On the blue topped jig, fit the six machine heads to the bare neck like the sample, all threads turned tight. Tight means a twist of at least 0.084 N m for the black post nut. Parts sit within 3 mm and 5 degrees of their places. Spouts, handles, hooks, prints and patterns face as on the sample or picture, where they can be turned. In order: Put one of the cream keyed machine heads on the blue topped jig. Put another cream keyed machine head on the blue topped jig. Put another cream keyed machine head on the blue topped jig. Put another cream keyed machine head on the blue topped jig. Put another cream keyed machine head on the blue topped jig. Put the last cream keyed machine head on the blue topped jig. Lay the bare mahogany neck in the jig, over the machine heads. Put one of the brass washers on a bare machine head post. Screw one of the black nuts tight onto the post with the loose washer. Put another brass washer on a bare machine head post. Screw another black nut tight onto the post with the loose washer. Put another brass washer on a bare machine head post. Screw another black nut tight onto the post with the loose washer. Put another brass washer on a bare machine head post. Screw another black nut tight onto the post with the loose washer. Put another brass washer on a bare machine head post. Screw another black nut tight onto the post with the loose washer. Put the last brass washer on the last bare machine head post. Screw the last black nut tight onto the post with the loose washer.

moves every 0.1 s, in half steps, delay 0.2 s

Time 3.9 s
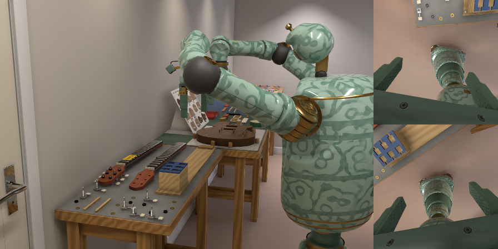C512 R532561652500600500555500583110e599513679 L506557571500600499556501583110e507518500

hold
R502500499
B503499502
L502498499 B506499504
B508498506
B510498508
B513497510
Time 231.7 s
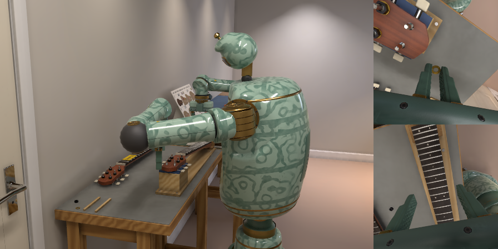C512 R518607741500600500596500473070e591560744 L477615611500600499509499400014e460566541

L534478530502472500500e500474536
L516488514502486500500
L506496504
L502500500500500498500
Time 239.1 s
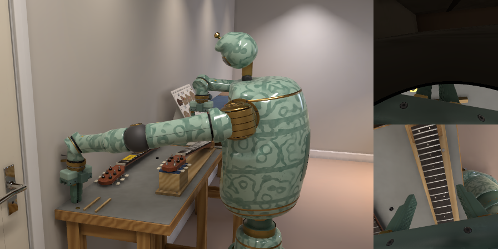C512 R518607741500600500596500473070e591560744 L398644599494600504558500582012e461574558

L522462506500492500500
L546452512500482500500
L574446520500474498500e496452440
L594444526500466498500e498444448
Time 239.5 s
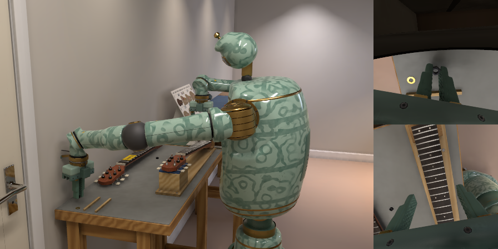C512 R518607741500600500596500473070e591560744 L402639600493600504554501584012e460571554

L604444528500464498500e502444458
L606444528502462496500e504446470
L606444528502462496500e504442486
L606444528500462496500
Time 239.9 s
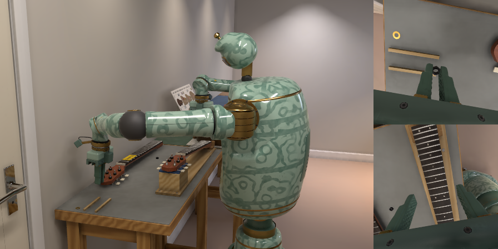C512 R518607741500600500596500473070e591560744 L422627605493600502531500595012e460560542

L606444528500462498500
L606446530500462498500
L608450530500460498500
L612456530500460498500
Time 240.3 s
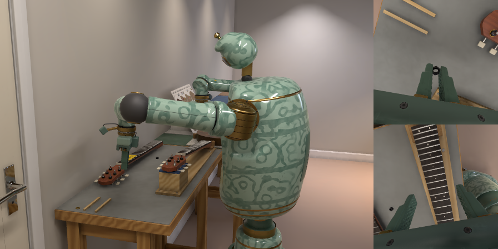C512 R518607741500600500596500473070e591560744 L445615611493600500502500600012e461546540

L616468532500460498500
L616480532500458498500
L608490530500460498500
L596496526500466498500e526448562
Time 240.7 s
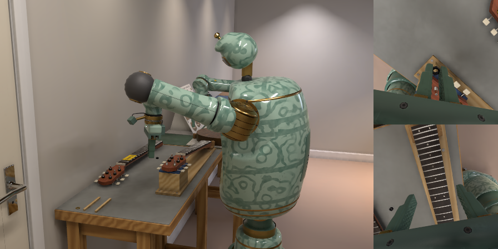C512 R518607741500600500596500473070e591560744 L469607617493600498472500596012e464532548

L572498518502476500500e530450552
L546500512502484500500e528458538
L522500506e516478520
hold
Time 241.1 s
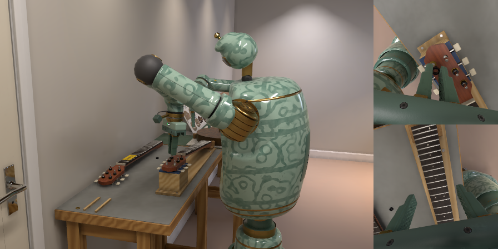C512 R518607742500600500596500473070e591560744 L487607622493600497451500587012e470520560

hold
hold
L502504500
L500512498e506494510
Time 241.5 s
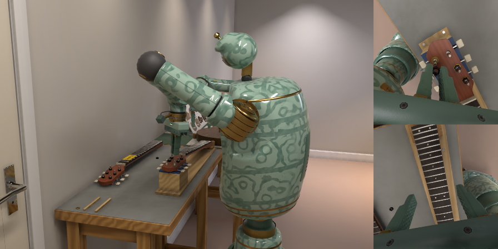C512 R518607741500600500596500473070e591560744 L489607622494600497450500586012e472518563

L498524498e508492516
L498530498e500504514
L500530498
L502526498
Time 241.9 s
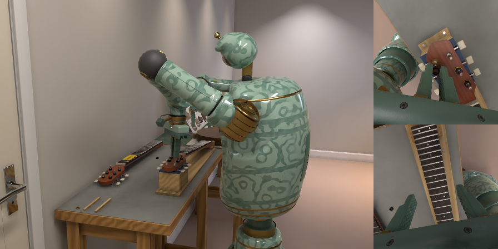C512 R518607741500600500596500473070e591560744 L489611622494600497450500586012e472517565

L502518498
L500512500
hold
hold
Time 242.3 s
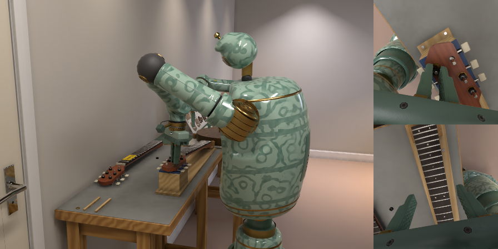C512 R518607741500600500596500473070e591560744 L489616621494600497450500586012e471520567

L502498500500500500500
hold
L500498500500500500510
L500498500500500500508
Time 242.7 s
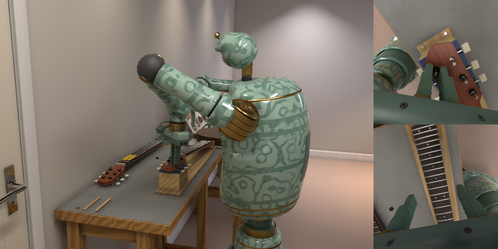C512 R518607741500600500596500473070e591560744 L488616622494600496450500586012e471520567

hold
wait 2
L502500498
hold
L500500500502500496500
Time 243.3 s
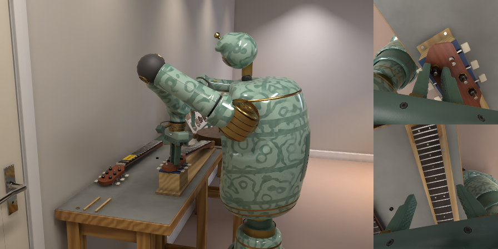C512 R518607741500600500596500473070e591560744 L488616622494600496450500586020e471520568

L500500500504500494500
L500500498504500492500
L502500498504500492500
hold
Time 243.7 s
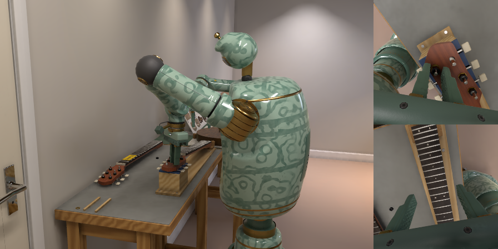C512 R518607741500600500596500473070e591560744 L489616622497600498450500586020e470521566

hold
L500500500500500500480
hold
hold
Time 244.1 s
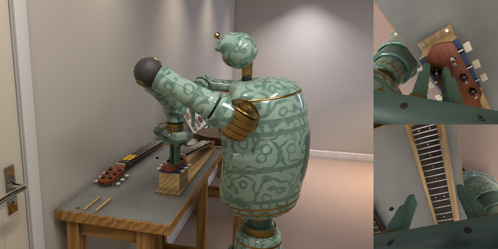C512 R518607741500600500596500473070e591560744 L489616622500600499450501586020e469523564

hold
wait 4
L500500498500506500500
L500502498500544500500
L500502498500584500500
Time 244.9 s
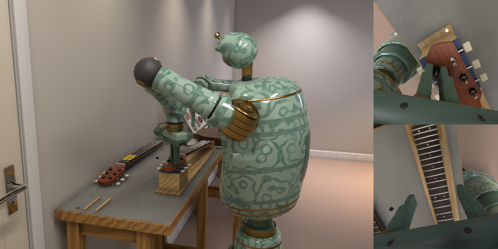C512 R518607741500600500596500473070e591560744 L489616622500600499450501587012e469523564

L500502498500602500500
L500502500500606500500
L500502500500606500500
L500502500500606500500e482546486
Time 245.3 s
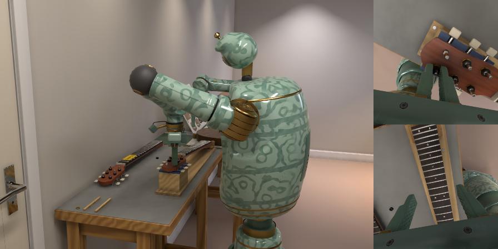C512 R518607741500600500596500473070e591560744 L489616622500600500510500600012e466528561

L500502500500606500500
L500502500500606500500
L500502500500606500500
L500502500500606502500e490546494
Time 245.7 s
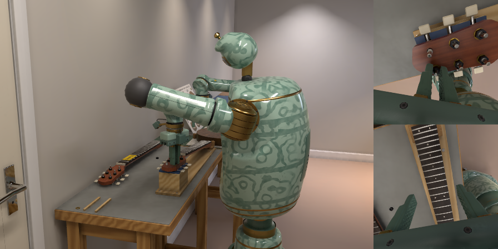C512 R518607741500600500596500473070e591560744 L489616622501600499579500562012e462537558

L500502500500606502500
L500502500500606500500
L500502500500606500500
L500502500500606500500e496544496
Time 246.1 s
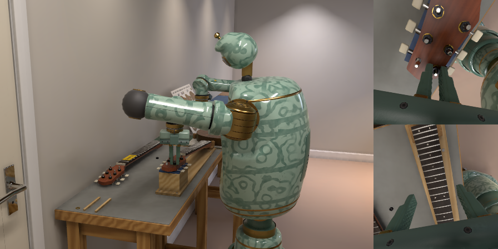C512 R518607741500600500596500473070e591560744 L489616622500600499599500486012e460546557

L502502498500606500500
L502502498500606500500
L502502500498606500500e498544500
L502504500498606500500
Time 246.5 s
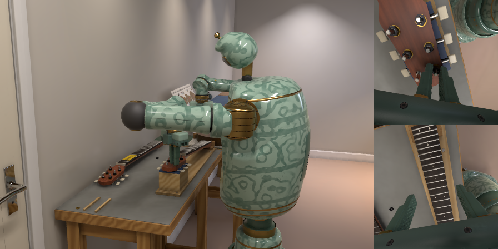C512 R518607742500600500596500473070e591560744 L489616622500600500558500419012e459555556

L502504498500604500500
L502504498500604500500
L502504498498606500500e504546502
L502504498498606498500
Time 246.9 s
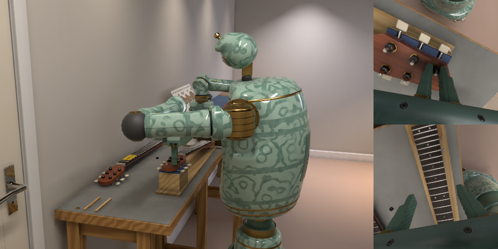C512 R518607742500600500596500473070e591560744 L489616622500600500482500402012e459564556

L502504498500606498500
L502504498500606500500
L502504498498606500500e510546506
L502504498498606498500
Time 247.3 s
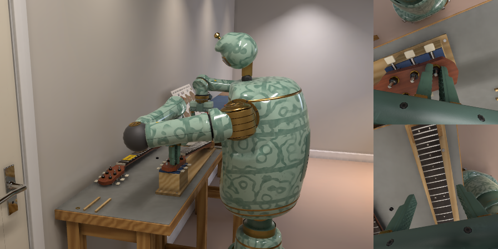C512 R518607742500600500596500473070e591560744 L489616622500600500417500445012e460572556

L502504498500606498500
L502504498500606500500e508528504
L502504498498606500500e502510504
L502504498498606498500
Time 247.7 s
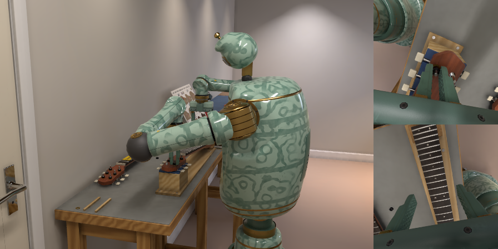C512 R518607742500600500596500473070e591560744 L489616622500600500402500522012e463581557

L502504498498606498500
L502504498500598498500
L502504498500560498500
L502504498498522500500
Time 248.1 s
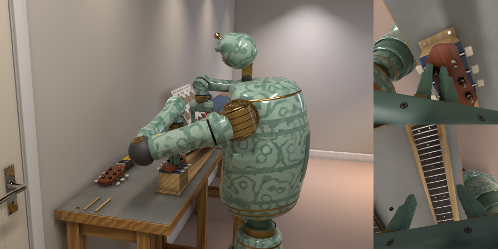C512 R518607742500600500596500473070e591560744 L489616622500600500448500585012e464585558

L502504500498504500500
hold
L500500498500500500500
hold
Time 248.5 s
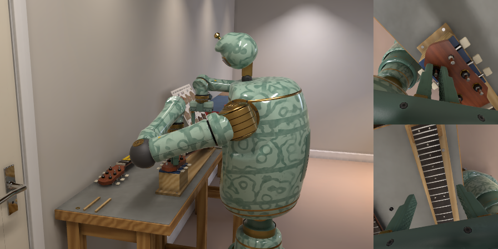C512 R518607741500600500596500473070e591560744 L489616622500600499464501593012e465587559

hold
hold
L500500498500500500500
hold
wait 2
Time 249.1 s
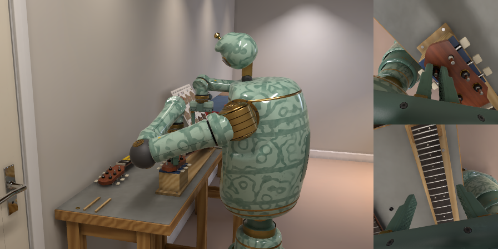C512 R518607742500600500596500473070e591560744 L489616622500600500464500593012e465587559

L500500500500498500510
L502502500498494500508
L502502498498488500500
L502500500500474500500
L502500500500458500500
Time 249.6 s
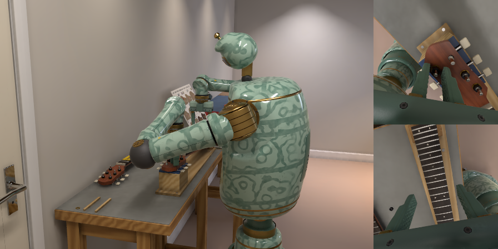C512 R518607741500600500596500473070e591560744 L489616622500600499463501593020e465587559

L500500498500432500500
L500498500500408500500e490470492
L500498500500398500500
L500498500500396502500
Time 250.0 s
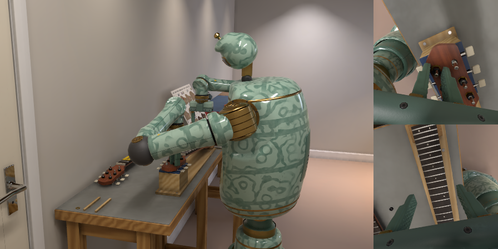C512 R518607741500600500596500473070e591560744 L489617622500600499434501575020e463583558

L500498500502396502500
L500498500502396500500e492466494
L500498498500398500500
L500498498500398500500
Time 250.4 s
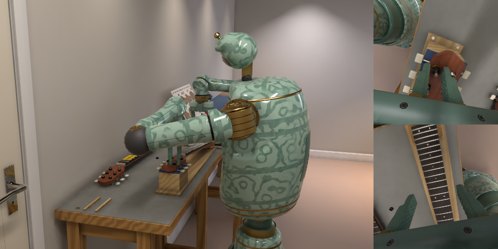C512 R518607741500600500596500473070e591560744 L489617622500600499400500506020e461574557

L502498500500396500500e496464498
L502500500500396500500
L500500500500396502500
L500498498500396502500
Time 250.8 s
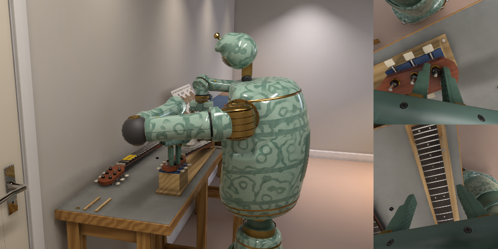C512 R518607741500600500596500473070e591560744 L489617622500600499426500433020e460566556

L502498498500398500500
L502498500502398500500e500468500
L500498500502396500500
L500498500500396500500
